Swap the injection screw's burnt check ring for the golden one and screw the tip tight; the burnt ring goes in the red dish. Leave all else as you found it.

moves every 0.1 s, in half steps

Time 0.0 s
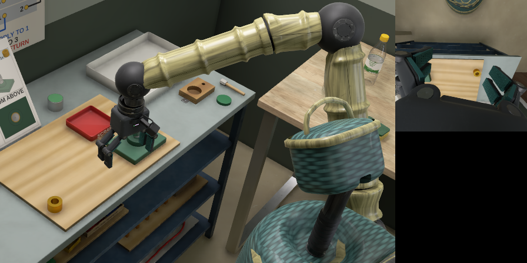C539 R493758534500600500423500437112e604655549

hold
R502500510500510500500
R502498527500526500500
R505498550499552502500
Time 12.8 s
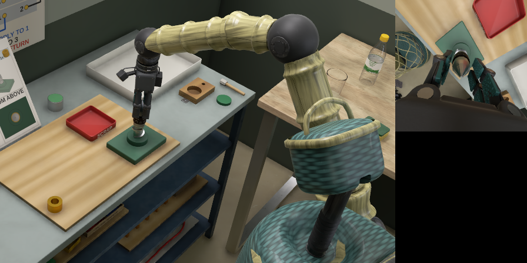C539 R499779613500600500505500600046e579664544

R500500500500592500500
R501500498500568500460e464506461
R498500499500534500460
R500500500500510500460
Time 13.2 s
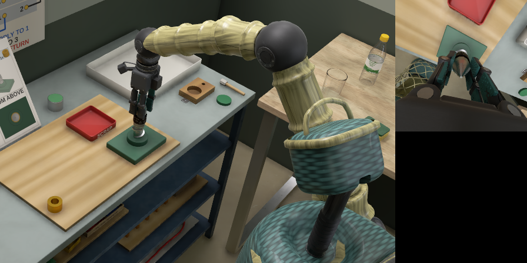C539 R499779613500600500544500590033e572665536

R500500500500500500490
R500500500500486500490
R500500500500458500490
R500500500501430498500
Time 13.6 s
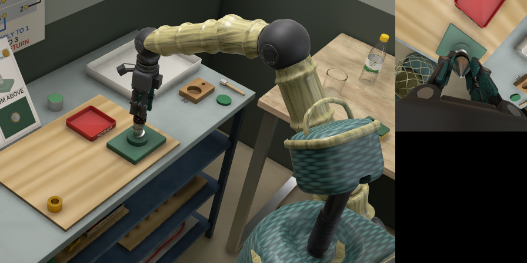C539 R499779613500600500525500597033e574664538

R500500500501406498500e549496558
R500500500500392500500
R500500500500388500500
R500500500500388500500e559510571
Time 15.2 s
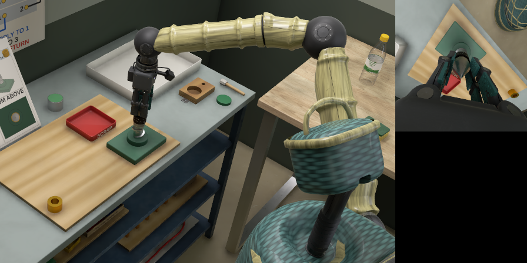C539 R499778613500600500493500400033e612685590

R501502498500388500500e521546544
R501502498500390500500
R501502498500388500500e516544535
R500502500500388500500
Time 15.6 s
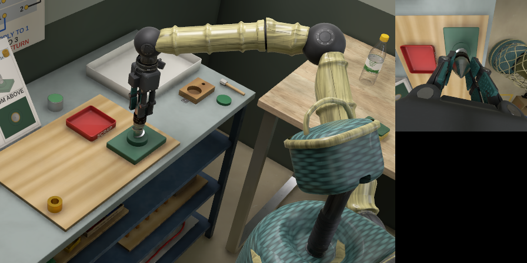C539 R499778613500600500569500428033e616694598

R502502501500392500500e511542531
R502502501500392500500
R500502500500392500500e509538525
R501502498500394500500
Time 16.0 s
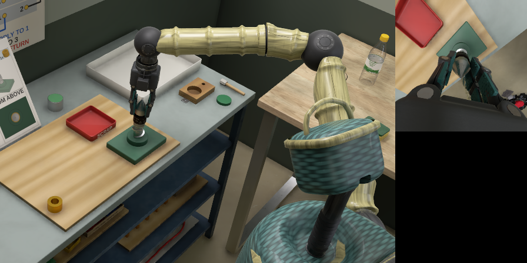C539 R499778613500600500600500500033e618702604

R501502498500394500500e506536522
R501500498500392500500
R500500500500394500500e503536519
R500500500500396500500
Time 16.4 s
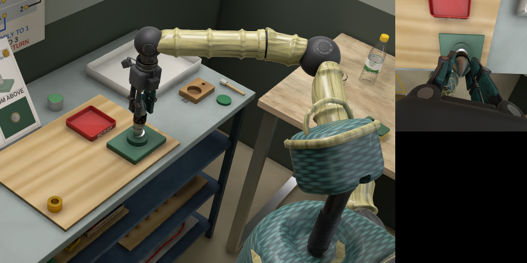C539 R499778613500600500570500572033e619710608

R500500500500406500500e503528514
R501500498500420500500
R501500498500450500500
hold
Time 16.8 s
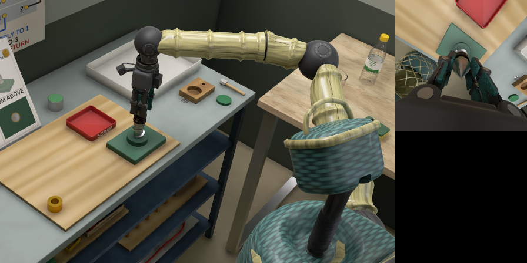C539 R499778613500600500528500596033e619714610

hold
hold
R501500498500500500513
hold
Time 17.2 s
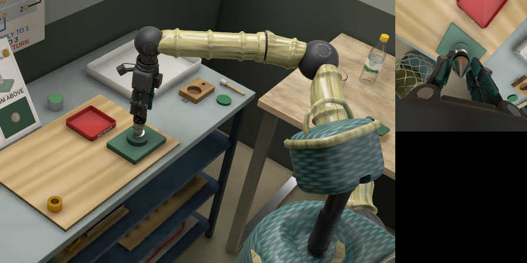C539 R499778613500600500528500596044e620714611

hold
hold
R498502499500516500500
R498500499500544500500e497492497
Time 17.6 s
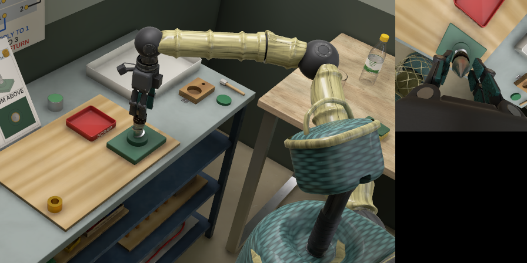C539 R499778613500600500532500595046e620714610

R501500498500572500500
R501500498500592500500e497476488
R500498500500604500500
R500498500500606500500e494468482
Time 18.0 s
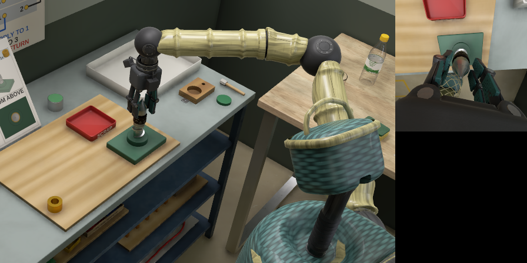C539 R499778613500600500583500556046e619709608

R500498500500606500500
R499500497500608500500e493468480
R500498500500608500500
R500498500500606500500e492464477
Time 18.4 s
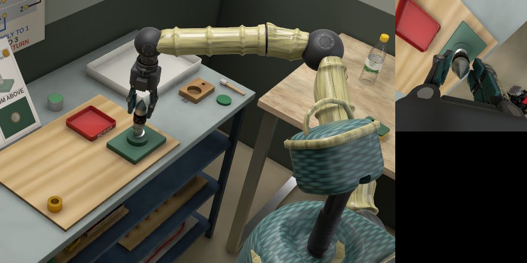C539 R499778613500600500595500470046e618701603

R501498498500606500500
R499500497500608500500e488462473
R500498500500612500500
R500498500500612500500e485460468
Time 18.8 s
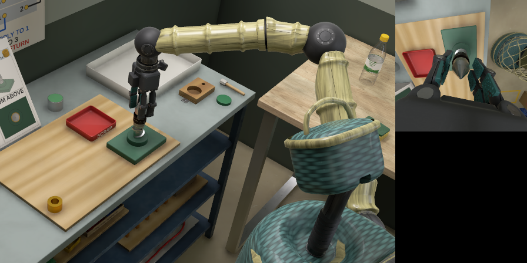C539 R499778613500600500543500410046e615693597

R500498500500612500500
R498500499500612500500e480460461
R498498499500612500500
R501498498500612500500e477458458
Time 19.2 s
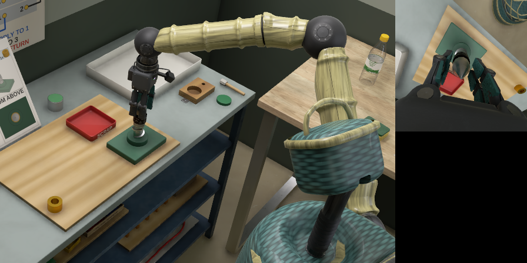C539 R499778613500600500461500408046e611684589

R500498500500612500500
R500500500500612500500
R498500499500612500500e467462445
R499498497500612500500
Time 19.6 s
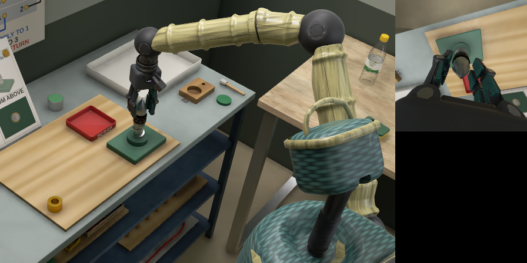C539 R499779613500600500409500458046e605675578

R501498498500612500500e462464441
R500498500500612500500
R498498499500610500500e457470438
R501498498500610500500
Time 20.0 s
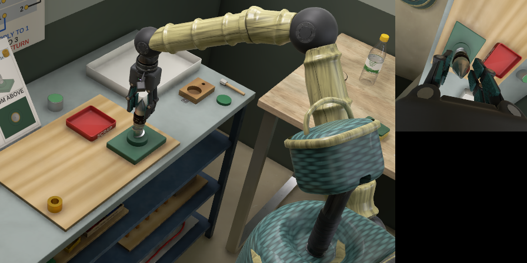C539 R499779613500600500413500549046e596668565

R500498500500612500500
R500500500500612500500e448486432
R498500499500612500500
R500500500500612500500e446494432
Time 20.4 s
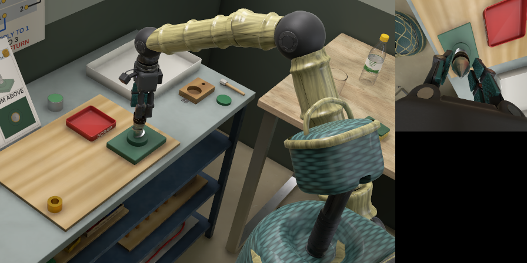C539 R499779613500600500468500595046e584664550

R501498498500608500500
R499498497500596500500
R498500499500576500460e459504454
R500500500500544500460
